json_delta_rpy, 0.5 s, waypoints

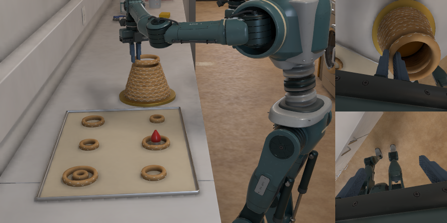R 314 -161 221, 0 0 -100, 0 -100 0, 110. L 593 137 164, -1 1 -100, -55 -83 0, 11. Base. Camera -583 1612 689, 53 -76 -37, -82 -57 -1

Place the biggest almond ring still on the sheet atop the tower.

{"right": {"position": {"x": -0.1, "y": 0.2, "z": 0.1}}, "left": {"position": {"x": 1.5, "y": -0.4, "z": -2.4}, "rotation": {"roll": -0.2, "pitch": -0.2, "yaw": -0.1}, "grip": 0.08}, "base": {"forward": -0.2, "left": 0.0, "turn_left": 0.0}}
